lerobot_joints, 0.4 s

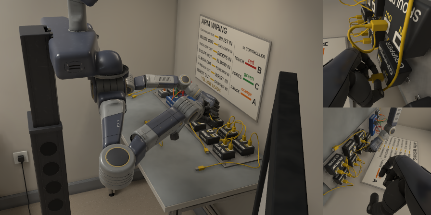R joints 96 69 -91 122 96 -39 -96, 458 -236 1053, 85 -1 -53, 1 100 0, 23, tips 16 20 106, 16 73 108, 7 43 74, -10 40 66, -22 39 59. L joints 22 50 -44 42 82 -44 -124, 725 147 859, 75 1 -66, -2 100 -1, 4, tips 16 -33 106, 18 -59 109, 6 -45 63, -10 -43 56, -22 -41 51. Torso joints 601. Base. Camera -150 -1199 1637, 35 83 -43, 93 -37 3
{"right_j1.pos": 96.3, "right_j2.pos": 69.3, "right_j3.pos": -90.8, "right_j4.pos": 122.5, "right_j5.pos": 96.2, "right_j6.pos": -38.7, "right_j7.pos": -96.2, "right_grip.pos": 24, "right_thumb_x.pos": 16.2, "right_thumb_y.pos": 19.9, "right_thumb_z.pos": 106.4, "right_index_x.pos": 16.5, "right_index_y.pos": 73.4, "right_index_z.pos": 107.5, "right_middle_x.pos": 6.6, "right_middle_y.pos": 43.2, "right_middle_z.pos": 74.3, "right_ring_x.pos": -9.6, "right_ring_y.pos": 40.2, "right_ring_z.pos": 66.1, "right_little_x.pos": -21.6, "right_little_y.pos": 39.0, "right_little_z.pos": 59.3, "left_j1.pos": 21.8, "left_j2.pos": 50.3, "left_j3.pos": -44.2, "left_j4.pos": 42.3, "left_j5.pos": 82.0, "left_j6.pos": -43.9, "left_j7.pos": -123.7, "left_grip.pos": 4, "left_thumb_x.pos": 15.9, "left_thumb_y.pos": -33.0, "left_thumb_z.pos": 106.5, "left_index_x.pos": 18.0, "left_index_y.pos": -58.8, "left_index_z.pos": 109.2, "left_middle_x.pos": 6.4, "left_middle_y.pos": -44.7, "left_middle_z.pos": 63.1, "left_ring_x.pos": -9.9, "left_ring_y.pos": -43.0, "left_ring_z.pos": 55.9, "left_little_x.pos": -21.6, "left_little_y.pos": -41.4, "left_little_z.pos": 51.0, "t1.pos": 601.5, "forward.pos": 0.0, "left.pos": 0.0, "turn_left.pos": 0.0}

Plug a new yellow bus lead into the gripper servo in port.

{"right_j1.pos": 95.6, "right_j2.pos": 69.4, "right_j3.pos": -90.7, "right_j4.pos": 122.0, "right_j5.pos": 96.1, "right_j6.pos": -38.6, "right_j7.pos": -95.9, "right_grip.pos": 25, "right_thumb_x.pos": 16.1, "right_thumb_y.pos": 19.8, "right_thumb_z.pos": 106.5, "right_index_x.pos": 16.2, "right_index_y.pos": 73.5, "right_index_z.pos": 107.6, "right_middle_x.pos": 6.6, "right_middle_y.pos": 43.3, "right_middle_z.pos": 73.7, "right_ring_x.pos": -9.7, "right_ring_y.pos": 40.3, "right_ring_z.pos": 66.0, "right_little_x.pos": -21.4, "right_little_y.pos": 38.9, "right_little_z.pos": 59.3, "left_j1.pos": 20.5, "left_j2.pos": 50.1, "left_j3.pos": -43.1, "left_j4.pos": 38.8, "left_j5.pos": 83.5, "left_j6.pos": -43.5, "left_j7.pos": -127.1, "left_grip.pos": 0, "left_thumb_x.pos": 19.7, "left_thumb_y.pos": -51.5, "left_thumb_z.pos": 95.7, "left_index_x.pos": 23.2, "left_index_y.pos": -37.4, "left_index_z.pos": 95.0, "left_middle_x.pos": 6.4, "left_middle_y.pos": -44.8, "left_middle_z.pos": 63.1, "left_ring_x.pos": -10.0, "left_ring_y.pos": -43.3, "left_ring_z.pos": 55.7, "left_little_x.pos": -20.9, "left_little_y.pos": -40.5, "left_little_z.pos": 51.7, "t1.pos": 600.8, "forward.pos": -0.1, "left.pos": -0.2, "turn_left.pos": 0.0}
